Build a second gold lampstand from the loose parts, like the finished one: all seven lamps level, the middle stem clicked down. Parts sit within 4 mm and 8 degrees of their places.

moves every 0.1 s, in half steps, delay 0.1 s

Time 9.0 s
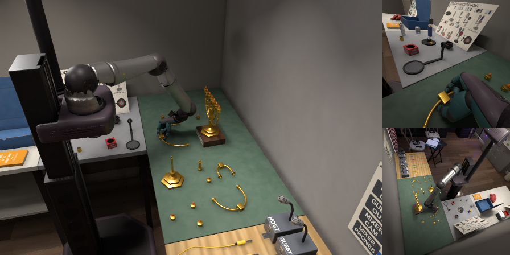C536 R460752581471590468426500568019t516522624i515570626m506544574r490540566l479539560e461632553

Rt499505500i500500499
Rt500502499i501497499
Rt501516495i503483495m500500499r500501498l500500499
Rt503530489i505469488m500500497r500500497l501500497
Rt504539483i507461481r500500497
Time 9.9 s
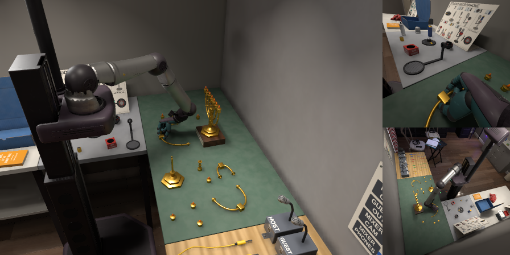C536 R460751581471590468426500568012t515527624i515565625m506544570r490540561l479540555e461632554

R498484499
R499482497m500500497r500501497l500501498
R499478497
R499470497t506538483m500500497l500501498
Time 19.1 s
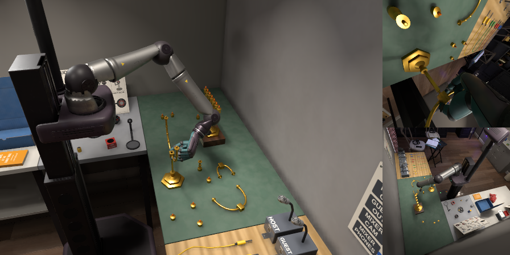C536 R480713498404528493520551416012t515528624i515565625m507545562r490543556l478542551e469616546

R498512499
R498510499
R499510497
R499508497
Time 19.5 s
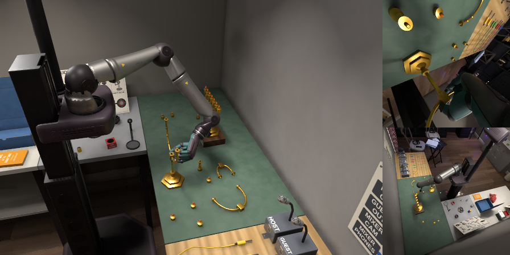C536 R480716498404528493520551416012t514528624i515565625m507545562r490543556l478542551e470618545

hold
hold
hold
R497508496498502499500
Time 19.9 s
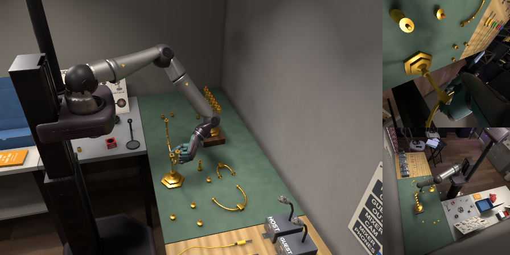C536 R481717498404528493520551416012t514528624i515565625m507545562r490543556l478542551e470619545

R497518496
R499532497496504498500
R499540497496504498500
R499548497495504497500
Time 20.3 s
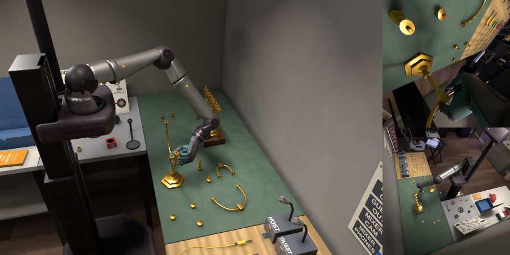C536 R480720498404528494520550416012t514528624i515565625m507545562r490543556l478542551e470622544

R498550499495504497500e502550492
R498550499496504498500e499552493
R498548499e501548489
R498544499t505537483
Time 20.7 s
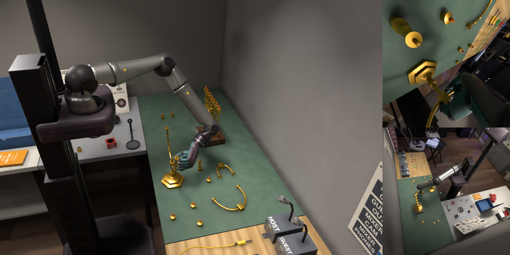C536 R480728498404529496518547414012t514528624i515565625m507545562r490543556l478542551e471630543

R498538499
R496528498
R499518497
hold
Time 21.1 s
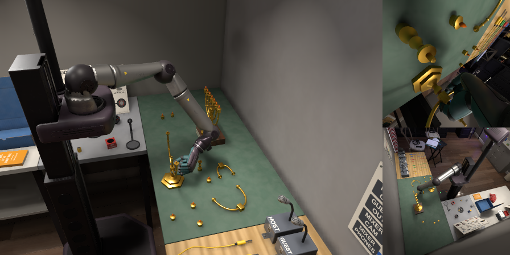C536 R480735498404529496518547413012t515528624i515565625m507545562r490543556l478542551e471636541

hold
R498500499
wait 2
Rt502520494i503480494
Rt501500500i500499500
Rt500498500i500502500
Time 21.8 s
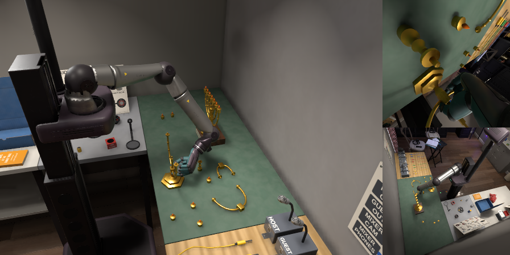C536 R480736498404529496518547413013t514527624i515566625m507545562r490543556l478542551e471637541

Rt500496500i500503500
Rt501491500i500509500m500499503r500499502l500499501
Rt501491500i500510500m500499506r500500504l501497503
Rt502492500i500506500m500500507r500499504l500499504
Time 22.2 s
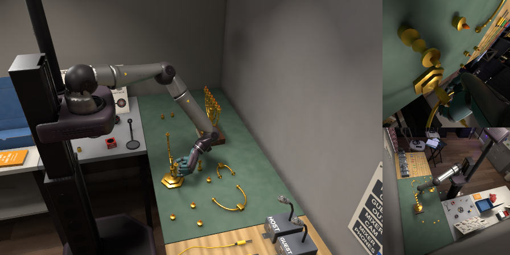C536 R480736498404529496518547413022t514521624i515572626m507544564r490542557l478541551e471637541

Rt501497501i500501500m500500506r500497504l500499503
R504498497t500501501m500500506r500498504l501499505
R509498500r500498504
R520496501t500502500r500500502l501500504
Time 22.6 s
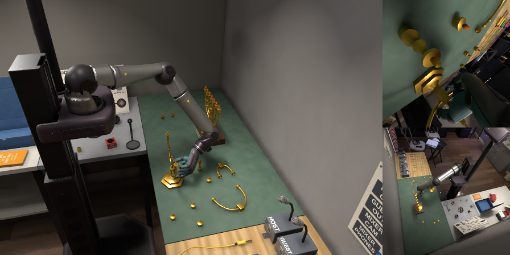C536 R481736498404529496518547413028t515516625i515576625m507544572r490540563l479539557e471637541

R532496503499498497500m500500501r500500502l500500502
R546494499498496495500
R558494492497490492500r500500502
R565494479497484487500
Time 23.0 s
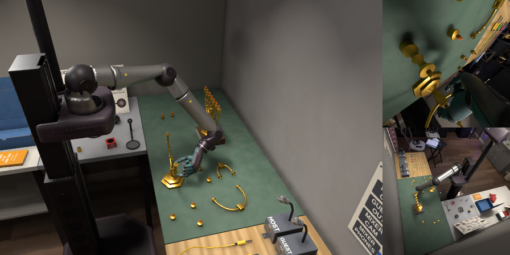C536 R487736499405531495520546413027t515518625i515576625m507544574r490540565l479539559e472638539

R567494465498476483500
R568492454498470477500
R568492447499464472500
R568492443499462470500
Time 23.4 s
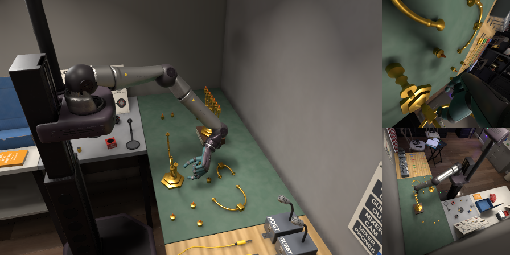C536 R499735493410540481536542417027t515518625i515576625m507544574r490540566l479539559e473638537

R567494440499462470500
R568494438502462470500
R566494437504460471500
R566492437507460470500
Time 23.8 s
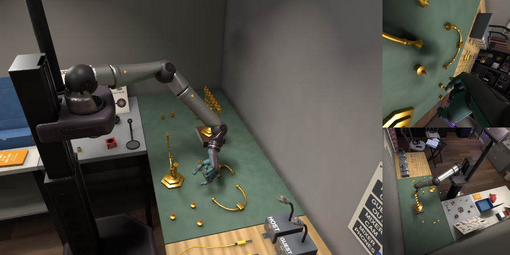C536 R511735482424554463560534427027t515518625i515576625m507544574r490540566l479539559e472635540

R566492437507460470500
R567494435508462471500
R565494435510462471500
R564494436512462472500
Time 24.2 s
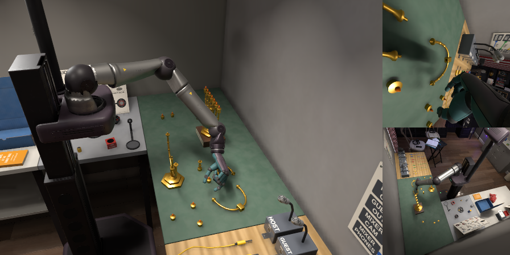C536 R523735471444567451579526445027t515518625i515576625m507544574r490540566l479539559e472631541

R563496438512460472500
R562500444514460473500
R563502452516460472500
R563506465518462473500
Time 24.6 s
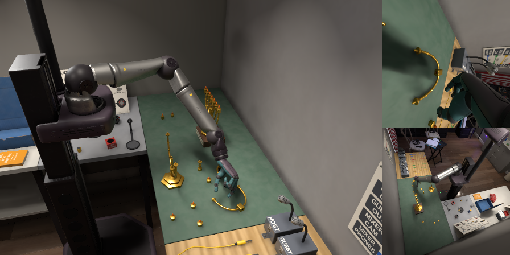C536 R535735461467578446593516466027t515518625i515576625m507544574r490540566l479539559e475629537

R561512477519462476500
R557516486520464479500
R553516493519466481500
R543514495517472484500
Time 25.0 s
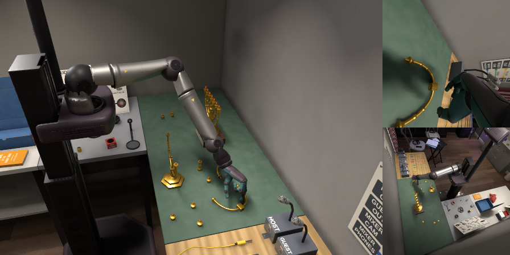C536 R547737458489586450599506488027t515518625i515576625m507544574r490540566l479539559e480626527

R530510498513480489500
R519506498508488493500
hold
hold
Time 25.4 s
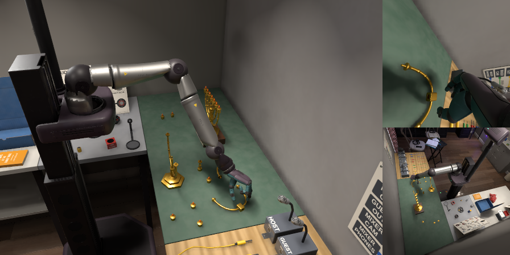C536 R552739458499590456600500499027t515518625i515576625m507544574r490540566l479539559e484624517

hold
hold
R498514499
R499530497501498498500
R499552497
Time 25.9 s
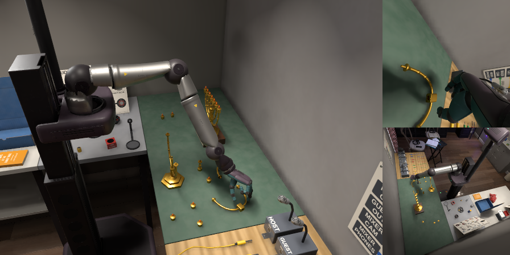C536 R553740458500590456600500500027t515518625i515576625m507544574r490540566l479539559e485624516

R498562499
R497554501
R497540501
R498520499500500500500
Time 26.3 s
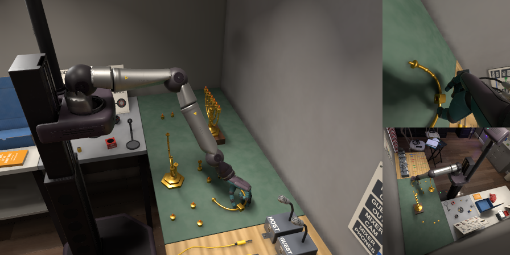C536 R553749458501590456600499501027t515518625i515576625m507544574r490540566l479539559e484633516

hold
hold
Rt500505500i500494500
hold
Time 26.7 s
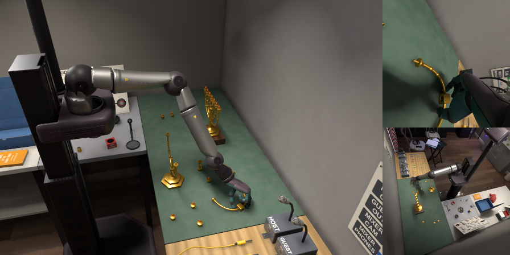C536 R553752458501590456600500501027t515518625i515575625m507544574r490540566l479539559e484636515

R498500499t500505500i500494500
Rt500505500i500494500
Rt501505500i500494500
Rt501505500i500496500
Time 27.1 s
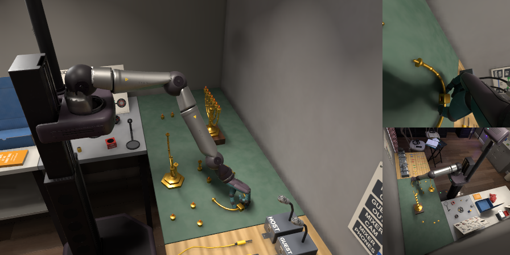C536 R553752458501590456600500501018t514523625i515568626m507544574r490540566l479539559e484636515

Rt501501499
Rt502516496i503483495m500500499r500501498l500501499
Rt504530489i506469487m500500497r500500497l501500497
Rt505540483i508461480r500500497
R498498499m500500497r500500497l501500497
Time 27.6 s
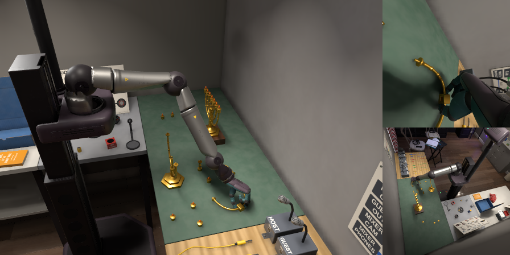C536 R553752458501590456600500501013t514526624i515565625m507544572r490540564l479539558e484636515

R500494500t505539483m500500497r500500497
R500490500m500500497r500500497l500500498
R500488500m500500497r500500497l500500498
R498486499
